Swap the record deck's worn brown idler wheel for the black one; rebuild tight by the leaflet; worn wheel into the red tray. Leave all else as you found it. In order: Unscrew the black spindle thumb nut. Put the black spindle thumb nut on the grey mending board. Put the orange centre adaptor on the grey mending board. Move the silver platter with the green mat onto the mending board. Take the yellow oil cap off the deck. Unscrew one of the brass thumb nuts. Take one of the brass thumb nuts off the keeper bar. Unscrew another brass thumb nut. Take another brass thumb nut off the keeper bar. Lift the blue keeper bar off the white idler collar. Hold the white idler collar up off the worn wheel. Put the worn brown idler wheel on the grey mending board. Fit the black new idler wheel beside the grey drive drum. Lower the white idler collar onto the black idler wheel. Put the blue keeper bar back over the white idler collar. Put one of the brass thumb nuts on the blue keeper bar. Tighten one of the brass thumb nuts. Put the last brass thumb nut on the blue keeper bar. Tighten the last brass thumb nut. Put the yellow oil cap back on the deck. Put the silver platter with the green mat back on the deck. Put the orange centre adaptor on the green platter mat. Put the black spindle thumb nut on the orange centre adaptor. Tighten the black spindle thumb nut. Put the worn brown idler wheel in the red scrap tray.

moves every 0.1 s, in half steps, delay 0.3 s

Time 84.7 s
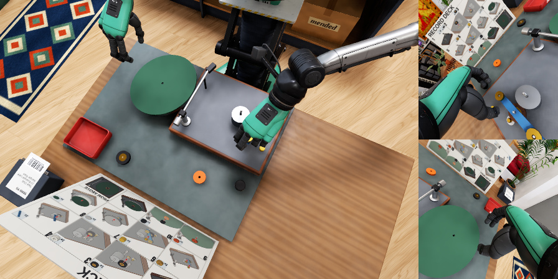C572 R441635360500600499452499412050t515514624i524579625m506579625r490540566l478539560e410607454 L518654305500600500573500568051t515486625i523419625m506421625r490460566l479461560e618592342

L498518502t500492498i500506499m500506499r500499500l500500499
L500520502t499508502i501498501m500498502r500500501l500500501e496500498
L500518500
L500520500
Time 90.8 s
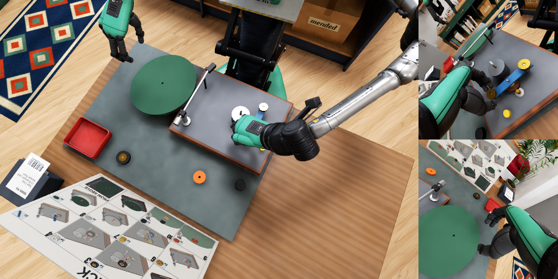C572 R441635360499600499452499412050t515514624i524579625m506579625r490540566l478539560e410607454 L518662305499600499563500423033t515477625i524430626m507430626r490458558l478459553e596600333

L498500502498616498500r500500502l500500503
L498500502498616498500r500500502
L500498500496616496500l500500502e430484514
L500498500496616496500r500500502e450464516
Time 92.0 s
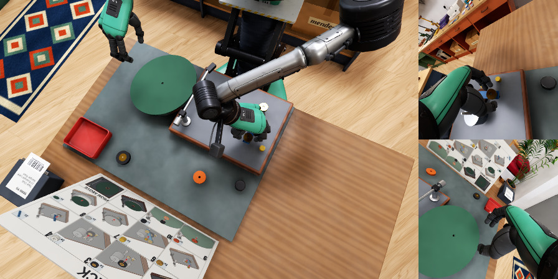C572 R441635361500600499452499412050t515514624i524579625m506579625r490540566l478539560e410607454 L517662305500600501403500523033t515477624i523429626m507429625r490460566l479461560e569589336

L500498500498616500500
L500498500498614500500
L502498500498614500500
L502500500498614500500
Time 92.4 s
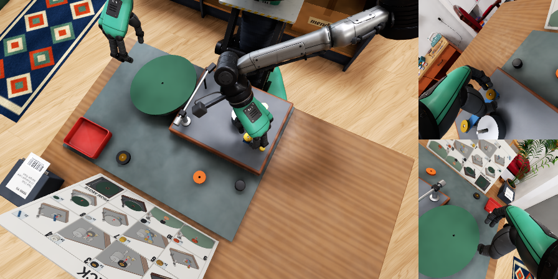C572 R441635360500600499452499412050t515514624i524579625m506579625r490540566l478539560e410607454 L517662305500600500451500587033t515477624i523429626m507429625r490460566l479461560e585583336

L502502500498614500500
L502504500498606500500e587520521
L502504498500598502500
L502502498500574502500
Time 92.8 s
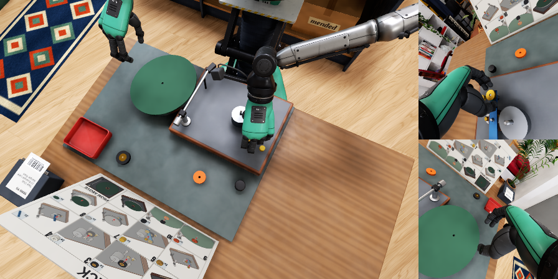C572 R441635360500600499452499412050t515514624i524579625m506579625r490540566l478539560e410607454 L517662305501600500531500595033t515477624i523429626m507429625r490460566l479461560e606585339

L502500496500536502500
hold
L500500498
hold
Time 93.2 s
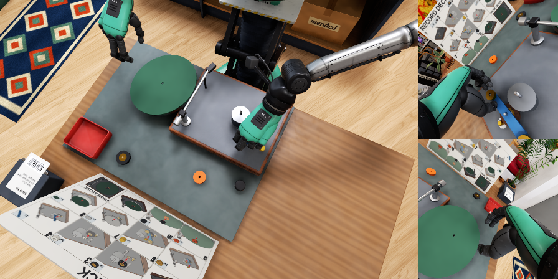C572 R441635360500600499452499412050t515514624i524579625m506579625r490540566l478539560e410607454 L517663305501600499574500567033t515477624i523429626m507429625r490460566l479461560e615589342

Lt500495500i500506500m499505500
L500500498502496502500
L500500498502494502500t500495500i500506500m500505500e506514498
L500500500500492502500t500499500i500506500m500505500e506514498
L500500500500488500500t500500499i500506500m500505500e504510498
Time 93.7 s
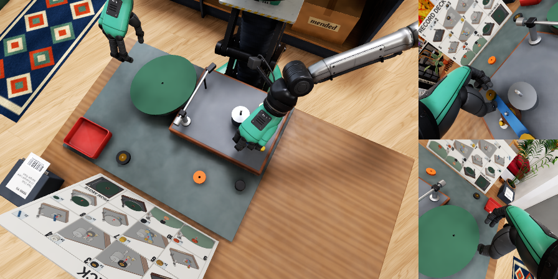C572 R441635360500600499452499412050t515514624i524579625m506579625r490540566l478539560e410607454 L517663305500600500574500567028t515475625i523432626m506432625r490460566l479461560e615589342

L500498500500484500500i500506500m500505500
L500500500500476500500i500501500m500505500
L500498500500468500500i500502499m500501500
L500500502500456500500t501492499i499505498m500502498r500500499l500500499
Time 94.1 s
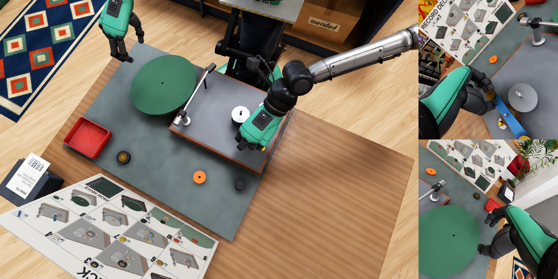C572 R441635360500600499452499412050t515514624i524579625m506579625r490540566l478539560e410608454 L517663305499600500569500572021t515474624i524439626m506438625r490460566l479461560e615591341

L500498502500444500500t502486497i499508497m500505497r500500497l500500497
L500498500502426500500
L500498500502406500500m499507497r500500497l501500497e417478481
L498498500502392500500i498507498m499508497r500500497l501499497
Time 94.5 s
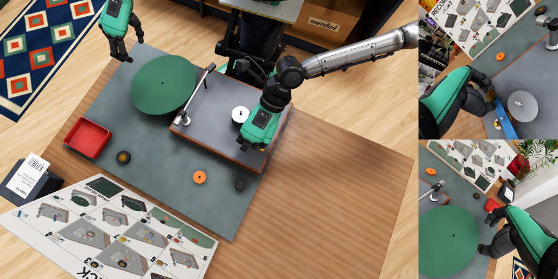C572 R441635360500600499452499412050t515514624i524579625m506579625r490540566l478539560e410607454 L517663305499600500548500588019t515473624i524440626m506438625r490460565l479461559e611590339

L498498502502386500500t502486497i498508498
L498500502502386500500t502484496m500509497r500500497l500500498e392498489
L498500502502386498500t503484496i499509497m500509496r500499497l500500498
L498500502502386498500l500500498e404514499
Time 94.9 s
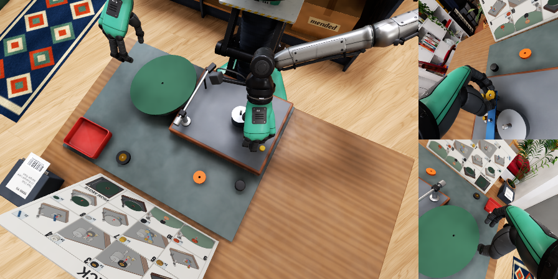C572 R441635360500600499452499412050t515514624i524579625m506579625r490540566l478539560e410607454 L518663305499600500482500598018t514473624i524441625m506439625r490460561l479460555e593587335

L498502502502386500500r500499498l500499498
L498502502502386502500
R500498500 L498502502502386502500
L498502500504386502500m499510496r500499499l500499499
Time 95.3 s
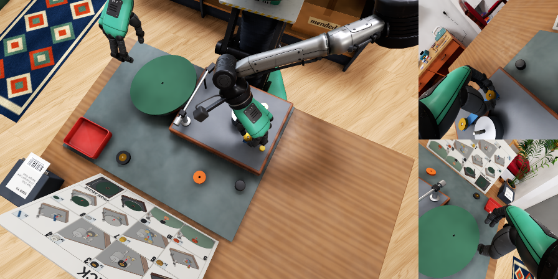C572 R441635360500600500452499412050t515514624i524579625m506579625r490540566l478539560e410607454 L518663305500600499416501554017t514472624i525442626m506439625r490459558l479460553e574590335

L498502500504386502500
L498502500502386502500
L498504498502386502500t504485496r499499499e494528498
L498504498502384502500
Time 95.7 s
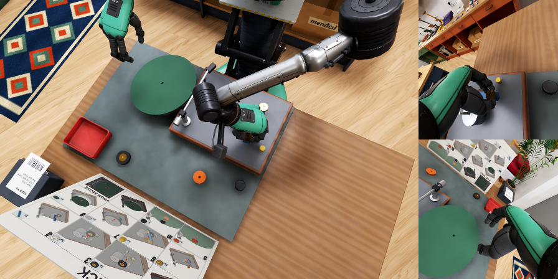C572 R441635360499600499452499412050t515514624i524579625m506579625r490540566l478539560e410607454 L518663305501600499403500477017t514472624i525441626m506438625r490458557l478459551e565598335

L498502498500384502500
L498504496500384504500
L500504494500386504500
L500502494500384504500
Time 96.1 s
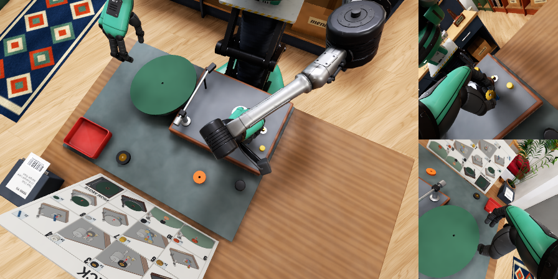C572 R441634361500600499452499412050t515514624i524579625m506579625r490540566l478539560e410607454 L518663305502600500450501413017t515472624i525441626m506439625r490458556l478458551e567603333

L500502494500384504500e614488498
L500502492500384504500
L502502492500384504500
L502502492500384504500
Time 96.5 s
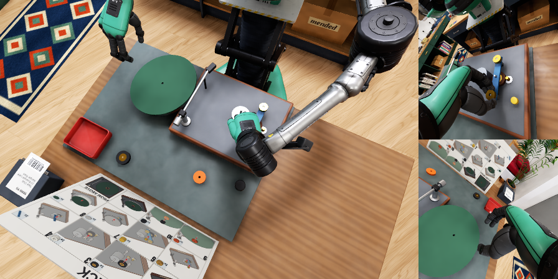C572 R441635361500600499452499412050t515514624i524579625m506579625r490540566l478539560e410607454 L517663306502600500528499404017t516472624i525441626m506439625r489458556l478458551e586602332

L502502492500384504500
L502502494500408506500t501485496i497510497r500499500e569470528
L502502496498452506500
hold
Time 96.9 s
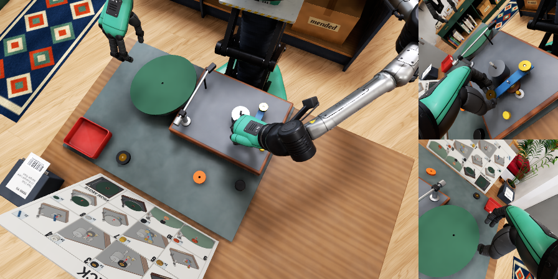C572 R441634361500600499452499412050t515514624i524579625m506579625r490540566l478539560e410607454 L517663305502600501589499454017t516472624i525441626m506439625r489458556l478458551e607598336

L502502494
hold
Lt500492498i499505498m500505498
L502502494498502500500t499500500i500501500m500501500
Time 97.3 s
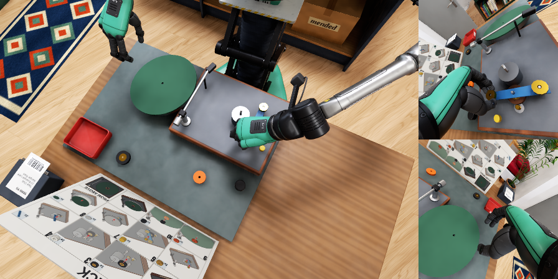C572 R441635361500600499452499412050t515514624i524579625m506579625r490540566l478539560e410607454 L517663306500600501599500484017t516472624i524441626m506439625r490457556l478458551e612595338

L502502494500510500500t500501500i500499500m500499500
L502500494500520500500t500502500i500499500m500498500
L502498496498536500500t500502500i499498500
L502496496498556500500t500503500i499498500m500497500
L502498498498580500500t500506500i499490499m500492500r500502503l501502502
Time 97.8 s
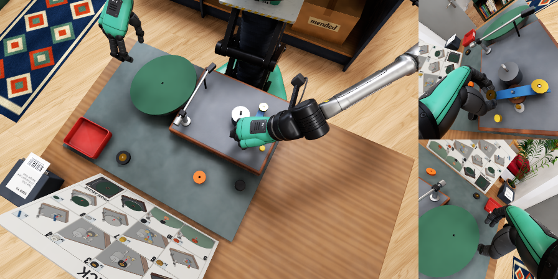C572 R441635361500600499452499412050t515514624i524579625m506579625r490540566l478539560e410607454 L517663305501600501598500479020t516473624i524439626m506438626r490457556l478458551e610596337

L500500500500600500500t500503500i499491498r500501503l501502503
L498500500500612500500t499501500i500492498r500502506l501502505
L498500502500616498500i500499500r500500504l500501504
L498500502498616498500i500502501r500500502
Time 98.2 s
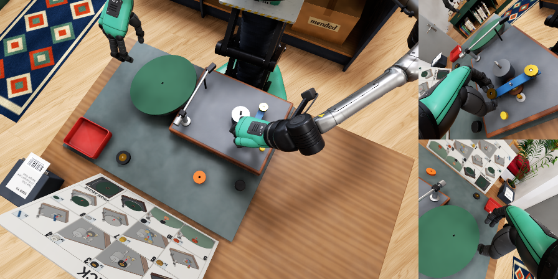C572 R441635360500600499452499412050t515514624i524579625m506579625r490540566l478539560e410607454 L518662305501600500584500445029t516477624i524433626m506434626r490457557l478459552e604599335

L498498502498616498500t500499500r500500502l500500502
L500498502498616498500i500502500r500500502
L500500502498616496500r500500502l501500502e418486517
L500500500498616498500r500500502e439468518
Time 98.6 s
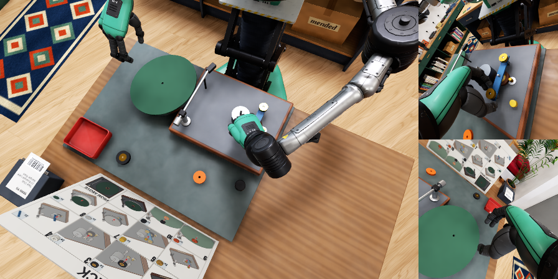C572 R441635360500600500452499412050t515514624i524579625m506579625r490540566l478539560e410607454 L517662305499600500508500400035t515478624i523428626m506429626r490459562l478461557e576604332

L498496500496616498500
L500498500496618498500l500500501
L500498500496618498500r500501501
L500498498496616498500e524454505
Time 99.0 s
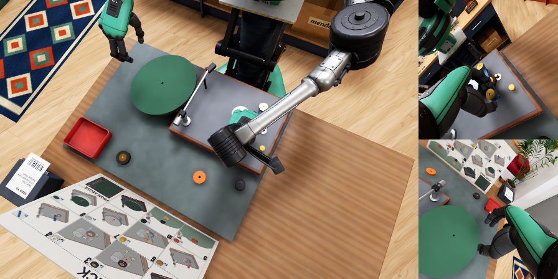C572 R441635360500600500452499412050t515514624i524579625m506579625r490540566l478539560e410607454 L517662305499600501432500427033t515477624i523429625m506429626r490459565l479461559e564599335

L500498498496616500500
L500498500498616500500
L500498502498616498500
L500498500498614498500
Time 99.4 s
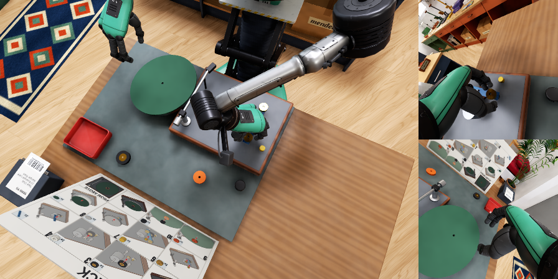C572 R441635360500600500452499412050t515514624i524579625m506579625r490540566l478539560e410607454 L517662305500600499400500501033t515477624i523429625m506429626r490460566l479461560e568591336

L500498500498614500500
L500498500498616500500
L502496502498616500500
L502498502498614500500
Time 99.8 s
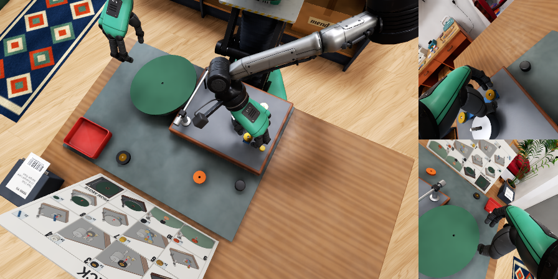C572 R441635360500600500452499412050t515514624i524579625m506579625r490540566l478539560e410607454 L517662305500600500433500574033t515477624i523429625m506429626r490460566l479461560e583584336

L502502500498614500500
L502504498500610500500
L502504498500602500500
L502504498500588502500e551518516
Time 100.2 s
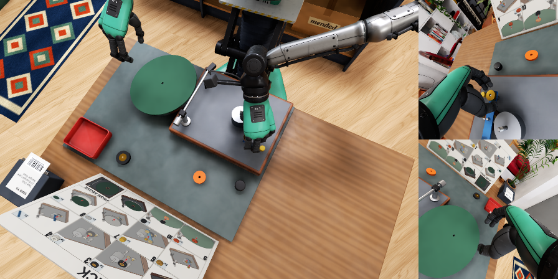C572 R441635360500600499452499412050t515514624i524579625m506579625r490540566l478539560e410607454 L517662305500600500500500600033t515477624i523429625m506429626r490460566l479461560e599584337

L502502496500554502500
L500498496500520502500
hold
L500500498500500502500
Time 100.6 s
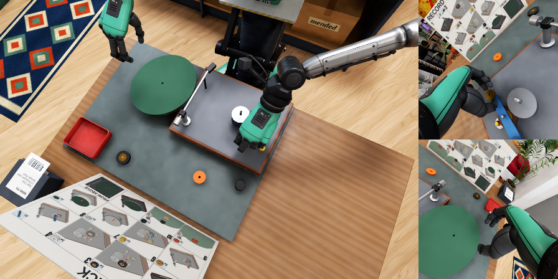C572 R441635360500600499452499412050t515514624i524579625m506579625r490540566l478539560e410607454 L517663305500600500571500571033t515477624i523429625m506429626r490460566l479461560e615589341

hold
hold
L500500500502498500500t500497500i500503500m500504500
L500500500502496500500t500495500i500505500m500506500e502510498
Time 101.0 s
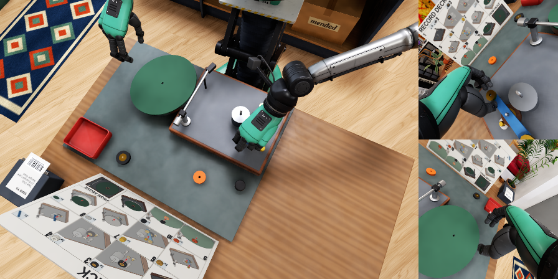C572 R441635360500600499452499412050t515514624i524579625m506579625r490540566l478539560e410607454 L517663305500600500574500568033t515477624i523429625m506429626r490460566l479461560e615589342

L500500502500492500500i500505500m500506500e500516496
L502500502500490500500t500499500i500505500m500506500e502510498
L500498500500486500500t500501500i500505500m500506500e500504498
L500498500500482500500i500505500m500506500
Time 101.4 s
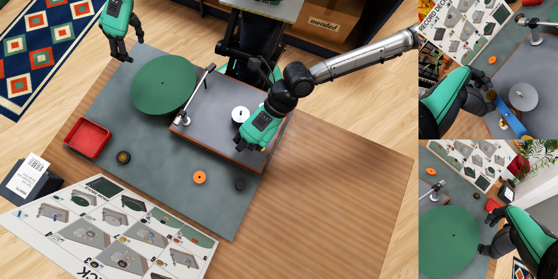C572 R441635360500600500452499412050t515514624i524579625m506579625r490540566l478539560e410607454 L517663305499600501572500569026t515474624i523433626m506433626r490460566l479461560e616591341

L500498502500474500500i500506500m500506500
L500498502500464500500t500496499i500502499m500502498
L500500502500450500500t501489498i499505498m500505497r500500498l500499498
L500500502502436500500t502483496i499507497m500507496r500500497l501500497
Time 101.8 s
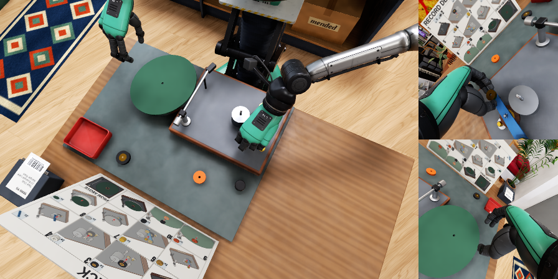C572 R441635360500600500452499412050t515514624i524579625m506579625r490540566l478539560e410607454 L517663305499600500564500577021t515475624i524438626m506439626r490460566l479461560e615592341

L500498502502414500500t502483495i499508497m500508496r500500497l501499497e431476482
L500498502502398500500t503483495i498510497m500510496r500500497l501499497
L498498502502388498500r500500497
L498498502502386498500r500500497l500500498
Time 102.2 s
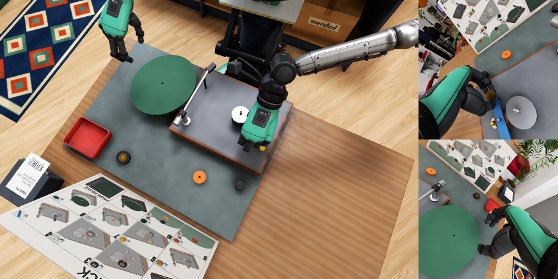C572 R441635360500600499452499412050t515514624i524579625m506579625r490540566l478539560e410607454 L518663305499600501530500595018t514472624i524439625m506440625r490460564l479461557e606589338

L498500502502386498500r500500497l500500498e394496493
L498500502502386500500
L498500502502386500500r500499497l500499498
L498502502502386500500e426522502
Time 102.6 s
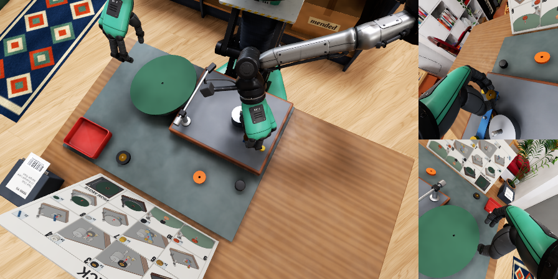C572 R441635360500600500452499412050t515514624i524579625m506579625r490540566l478539560e410607454 L518663305499600500453500588017t514472624i524439626m507440626r490460560l479460554e585588335

L498502502504386500500e428512508
L496502502504386500500t504483496r500499499l500499499
L496502500502386502500e456528503
L498502500502386502500
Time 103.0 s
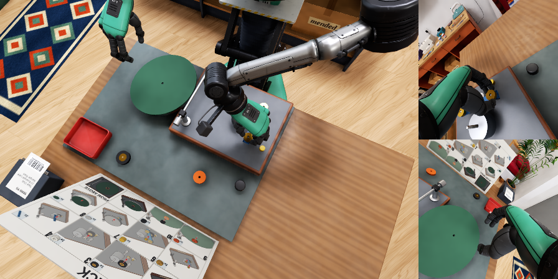C572 R441634360499600499452499412050t515514624i524579625m506579625r490540566l478539560e410607454 L518663305500600499404500527017t514472624i524439626m507440625r490459557l478459552e570591335

L498502498502386502500r499499499l500500499
L498504498502386502500
L500504496502384502500
L500504496500384504500
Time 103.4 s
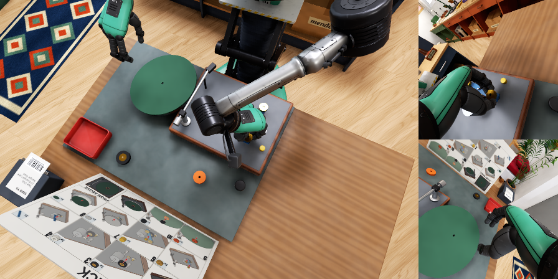C572 R441634360500600499452499412050t515514624i524579625m506579625r490540566l478539560e410607454 L518662305501600499409500458017t514472624i524439626m507440626r490458557l478458551e564595336

L502504496500384504500
L502504496502386504500
L502504494502386504500
L502502494500384502500
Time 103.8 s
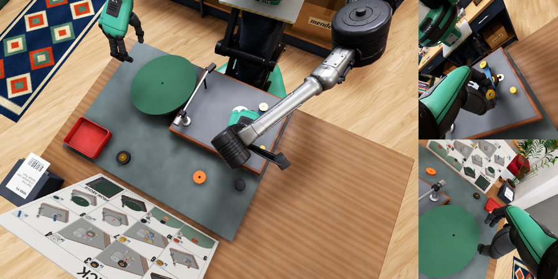C572 R441635361500600499452499412050t515514624i524579625m506579625r490540566l478539560e410607454 L517662306501600499478499402017t514472624i524439626m507440626r489458556l478458551e573601333

L504502494500384502500
L504502494500384504500e611472522
L504502494500384504500
L504502496500392504500
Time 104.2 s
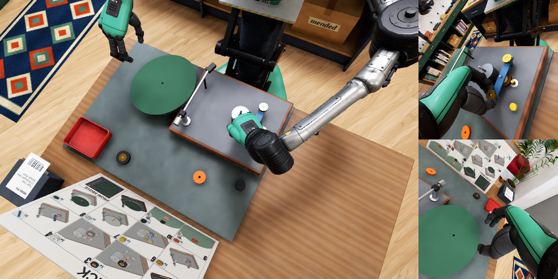C572 R441635361500600499452499412050t515514624i524579625m506579625r490540566l478539560e410607454 L517663306502600500555498417017t514472624i524439626m507440626r489458556l478458551e594598333

L504502498500430506500
Lt504483495r500499500
L502502498500494502500
L502502498
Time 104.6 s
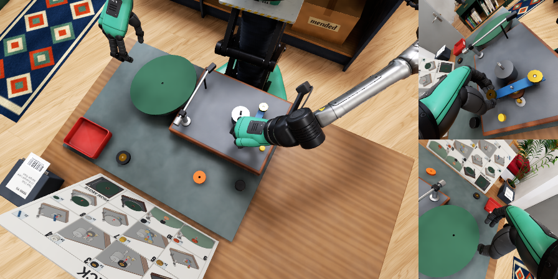C572 R441635361500600499452499412050t515514624i524579625m506579625r490540566l478539560e410607454 L517663305501600501598499478017t515471624i524439626m507440626r489458556l478458551e610592338

hold
Lt503487496i499508497m499507497
L502502498498502500500t501496499i500503499m500502499
L502502498498506500500t500501500i500499500m500499500
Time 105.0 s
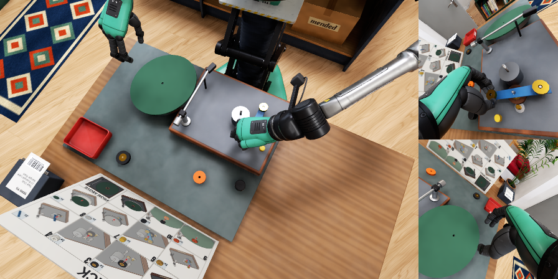C572 R441635360500600499452499412050t515514624i524579625m506579625r490540566l478539560e410607454 L517663305500600501599500484017t515471624i524439626m507440626r490457556l478458551e611592339

L502500500500514500500t500501500
L502500500500526500500t500502500i499498500m500499500
L502498498500548500500t500503500i499498500m500498500
L502496500498570500500t500505500i500494500m500493500r500501501l500501501
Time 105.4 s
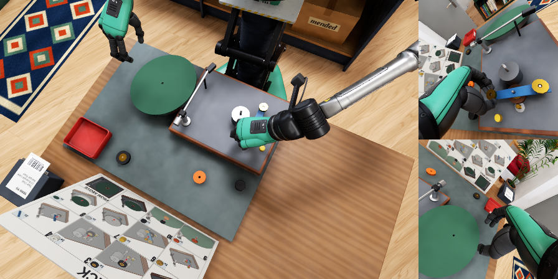C572 R441635361500600499452499412050t515514624i524579625m506579625r490540566l478539560e410607454 L517663305500600500598500481020t515473624i524437626m507439626r490457556l478458551e610592338

L502498500498592498500t500505500i500492499m500489499r500500503
L500498502498606498500t500502500i500494499r500501505l501502505
L498500502500614498500i500498500m500497500r501503505l501501504
L498500502500616498500i500501500m500501500r500502505l501501506
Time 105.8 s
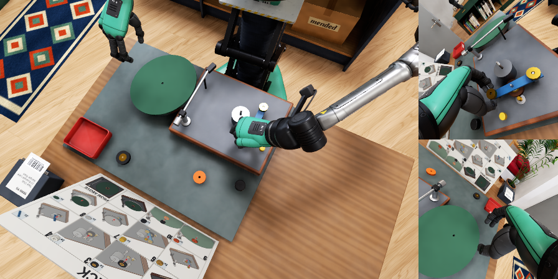C572 R441635360500600500452499412050t515514624i524579625m506579625r490540566l478539560e410607454 L518662305500600500584500445029t515476624i524432626m506433626r490457557l478459551e601597334

L498500500500616498500r500501504e382508502
L498498500498616498500l501501503
L500498502498616498500r500500502l500500502
L500500502498616498500
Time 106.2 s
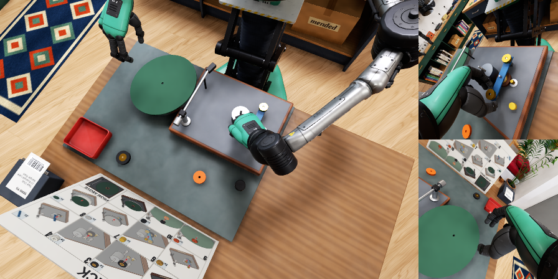C572 R441635360500600500452499412050t515514624i524579625m506579625r490540566l478539560e410607454 L518662305500600500518500402034t515478624i524429625m506428625r490460563l478461557e579601332

L500500500496616498500r500500501
L500498498496616498500
L498496500496618498500e492450512
L498496500496618498500
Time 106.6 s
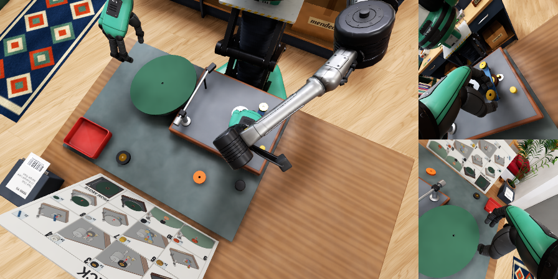C572 R441635360500600500452499412050t515514624i524579625m506579625r490540566l478539560e410607454 L517662305499600501448500414034t515478624i524429625m506429625r490460565l478461559e567601334

L500496500496616498500e522444507
L500498498496616500500
L500498498498616500500
L500500500498616498500
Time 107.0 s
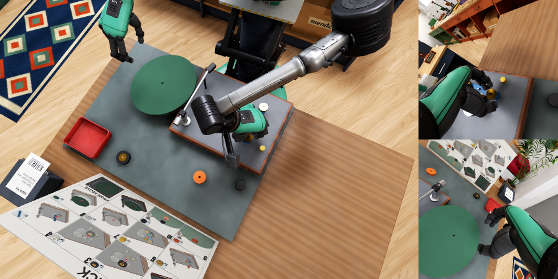C572 R441635360500600500452499412050t515514624i524579625m506579625r490540566l478539560e410607454 L517662305500600500400500491034t515478624i524429625m506429625r490460566l478461560e567590336

L500496500498616500500
L500496500498614500500
L500498500498614500500
L500498500498616500500
